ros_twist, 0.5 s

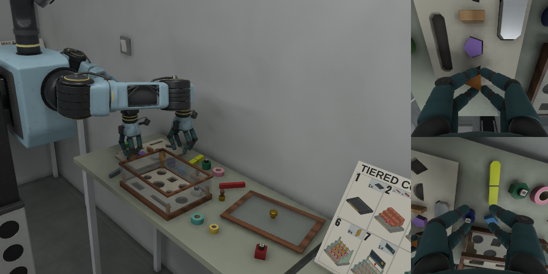R 551 -93 81, 0 0 -100, 23 -97 0, 32, tips 19 -24 131, 19 24 131, -19 24 131, -19 -24 131. L 408 53 46, 0 0 -100, -2 -100 0, 2, tips 19 8 130, 19 -10 130, -19 -8 129, -19 9 131. Base. Camera -318 -1092 704, 65 65 -40, 72 -69 4

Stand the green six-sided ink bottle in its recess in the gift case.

right_twist: {linear: {x: 0.056, y: -0.126, z: -0.023}, angular: {x: 0.00, y: -0.01, z: 0.32}}
right_gripper: {position: 0.030}
right_thumb: {thumb_x: 0.000, thumb_y: 0.004, thumb_z: 0.003}
right_index: {index_x: 0.000, index_y: 0.002, index_z: 0.002}
right_middle: {middle_x: 0.000, middle_y: 0.003, middle_z: 0.002}
right_ring: {ring_x: 0.000, ring_y: -0.004, ring_z: 0.002}
left_twist: {linear: {x: 0.003, y: -0.001, z: -0.004}, angular: {x: 0.00, y: 0.00, z: 0.00}}
left_gripper: {position: 0.000}
left_thumb: {thumb_x: 0.000, thumb_y: 0.000, thumb_z: 0.000}
left_index: {index_x: 0.000, index_y: -0.003, index_z: 0.002}
left_middle: {middle_x: 0.000, middle_y: -0.004, middle_z: 0.003}
left_ring: {ring_x: 0.000, ring_y: 0.002, ring_z: 0.002}
cmd_vel: {linear: {x: 0.000, y: 0.000}, angular: {z: 0.000}}
